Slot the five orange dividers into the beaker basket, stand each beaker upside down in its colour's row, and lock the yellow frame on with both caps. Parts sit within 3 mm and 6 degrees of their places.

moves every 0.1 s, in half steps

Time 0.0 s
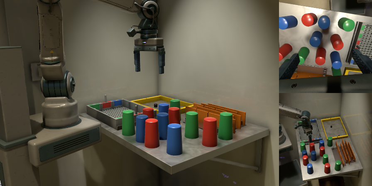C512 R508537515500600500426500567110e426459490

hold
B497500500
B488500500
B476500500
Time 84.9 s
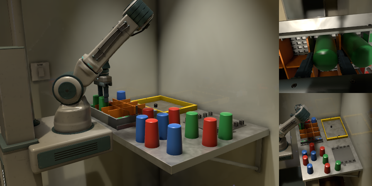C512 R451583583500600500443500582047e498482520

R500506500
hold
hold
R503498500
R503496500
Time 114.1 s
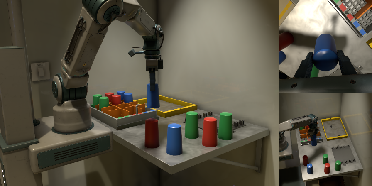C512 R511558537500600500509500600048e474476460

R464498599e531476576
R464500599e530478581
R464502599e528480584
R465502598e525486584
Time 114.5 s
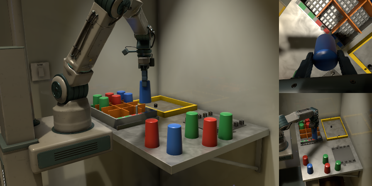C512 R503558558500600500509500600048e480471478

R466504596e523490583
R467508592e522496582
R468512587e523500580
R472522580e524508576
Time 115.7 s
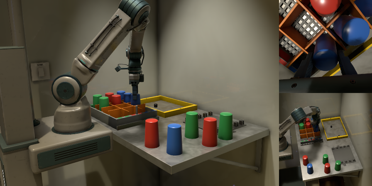C512 R492582589500600500509500600048e495478513

hold
R501500498
hold
R501500498500500500512
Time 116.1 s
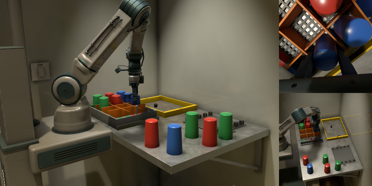C512 R492583589500600500509500600048e496478513

hold
hold
hold
R500496500
R499482502
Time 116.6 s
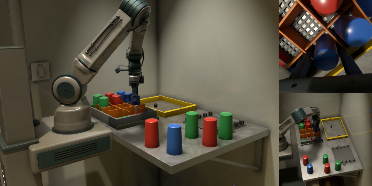C512 R492583589500600500509500600060e495478513

R498464499
R501446486
R506438467
R511448435
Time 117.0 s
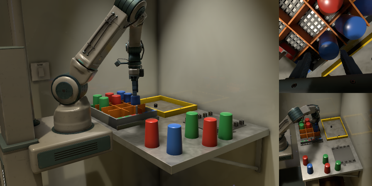C512 R492572586500600500509500600060e490474506

R514466409500500500505e460476409
R518484394e462486403
R518494391e462494403
R518500391e461502405
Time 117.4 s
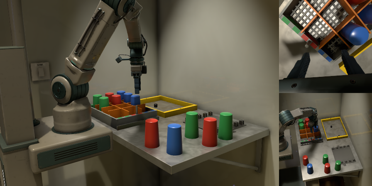C512 R496567565500600501509499600065e482470486

R518500391e461508405
R520500393e460516403
R520500393e455522405
R518500391e451526407
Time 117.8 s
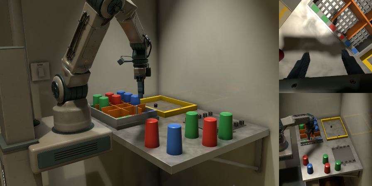C512 R500567542500600501508499600065e472473465

R518500391e449528410
R520500393e445532418
R520500393e442536422
R518500391e441538430
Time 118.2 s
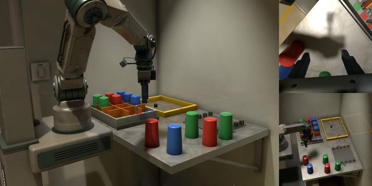C512 R504567519500600501509499600065e461480446

R518504394e441536440
R519512397e446536449
R515522407e455536457
R511528435e477526471
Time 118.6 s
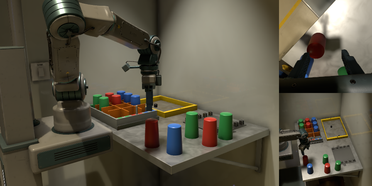C512 R508570497500600501509499600065e449489434

R506530467e496516486
R503520490
R501508498
hold
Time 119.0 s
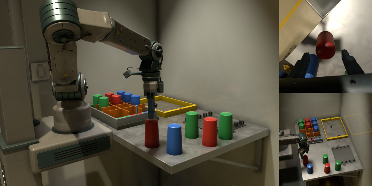C512 R509574492500600500509499600065e448491432

hold
R500510500
R500522500
R500536500
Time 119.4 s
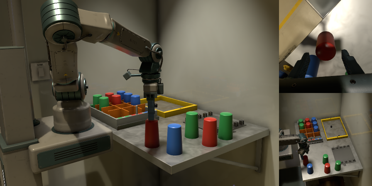C512 R509576492500600500509500600065e449491432

R499542502e520512498
R499538502e519514495
R500528500e514510496
R500514500e508504499
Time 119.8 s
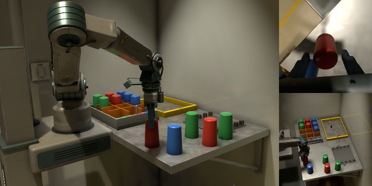C512 R509584492500600500509500600065e453493431

Re502502501
hold
hold
hold
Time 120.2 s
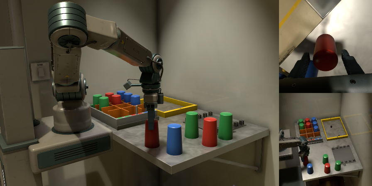C512 R509585492500600500509500600065e453494431

R500500500500500500480
hold
hold
hold
R500496500500500500497
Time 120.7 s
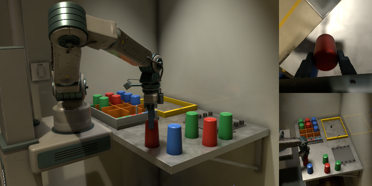C512 R509585492500600500509500600047e453494431

R500482500
R500462500
R500432500e471480507
R500412503e467478509
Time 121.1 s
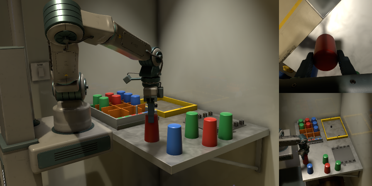C512 R509577492500600500509500600047e449491432

R495412516e473476514
R487422536e487472520
R477444564e505466529
R470464586e521462540
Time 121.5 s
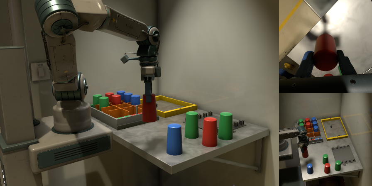C512 R506560499501600500509500600047e446485437

R464482599e532460549
R464492602500500500500e537460556
R464500602e541460561
R463502604e540458568
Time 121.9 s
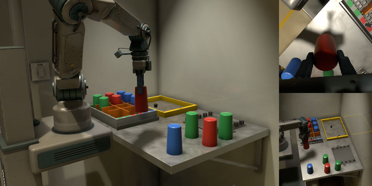C512 R498558521501600500509500600047e453476448

R463500604e537458576
R463500604e532458582
R464502602e527460588
R465502601e520462593
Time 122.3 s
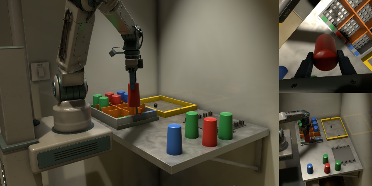C512 R490558543501600500509500600047e460466466

R465504598e512466597
R466506596e502470599
R467510592e497474600
R468512587e491478598
